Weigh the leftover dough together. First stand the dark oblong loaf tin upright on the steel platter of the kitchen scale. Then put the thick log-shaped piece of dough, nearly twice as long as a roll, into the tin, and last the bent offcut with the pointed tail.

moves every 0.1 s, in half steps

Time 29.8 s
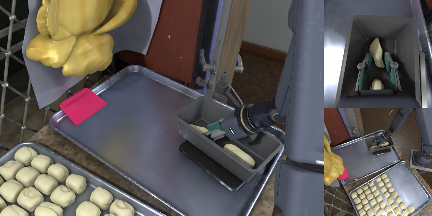C542 R538638384450576540562500578036e554524341

hold
R500488500
R500472500500500500503
R500452500
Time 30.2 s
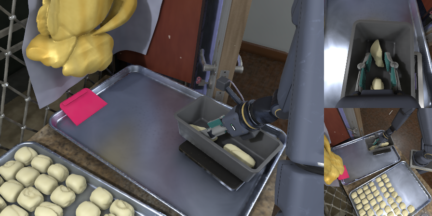C542 R538634384450577540562500578036e554521338

R500436500500500500513
R500424500
R500420500500500500531
R499420502
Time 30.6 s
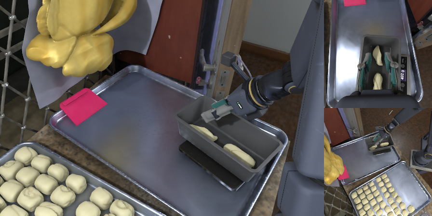C542 R538616384450577541563499578036e552512324

R499426502499500502539
R500444500
R500464500500498500500
R499484502
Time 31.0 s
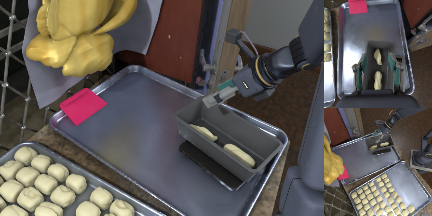C542 R538605384450577540562500578059e551507314

hold
R500500500
hold
hold
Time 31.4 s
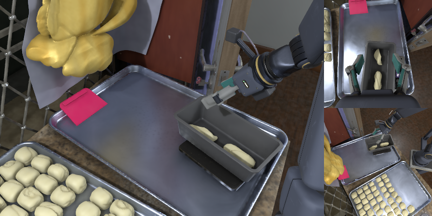C542 R538605384450577540562500578075e551507313

hold
hold
hold
hold
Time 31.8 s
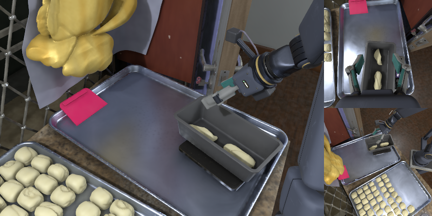C542 R538605384450577540562500578075e551507313

hold
hold
hold
hold
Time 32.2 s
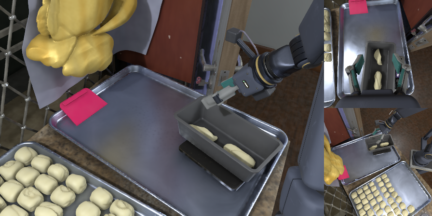C542 R538605384450577540562500578075e551507313

done
